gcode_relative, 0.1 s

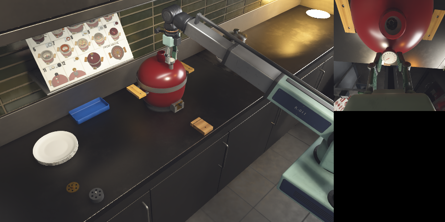R 865 116 303, 1 1 -100, 13 -99 0, 38. Base. Camera -44 955 1028, 56 -50 -65, -67 -75 0

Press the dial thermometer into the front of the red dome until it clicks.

G91 G1 X-0.1 Y0.1 Z-2.3 A0.0 B0.0 C0.0 S28.0
